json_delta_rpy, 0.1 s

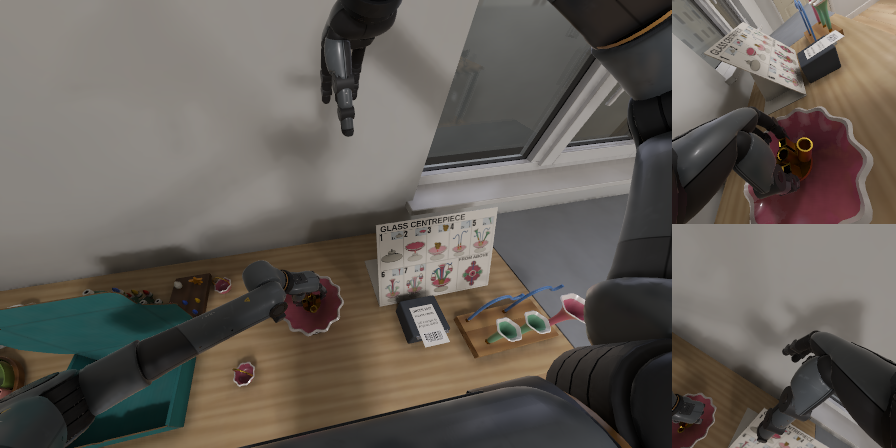R 488 -84 652, 0 0 -100, 100 0 0, 96, tips 17 -13 122, 29 106 123, 6 107 125, -18 107 121. L 447 10 104, 0 -1 -100, -34 94 -1, 30, tips 14 -14 123, 26 -78 125, 6 -44 68, -13 -40 59. Base. Head -10 48. Camera 127 -14 797, 66 -12 -74, -18 -98 0

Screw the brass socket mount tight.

{"left": {"position": {"x": 0.1, "y": -0.1, "z": -1.0}, "rotation": {"roll": 0.0, "pitch": 0.0, "yaw": -4.3}, "grip": 0.16}}
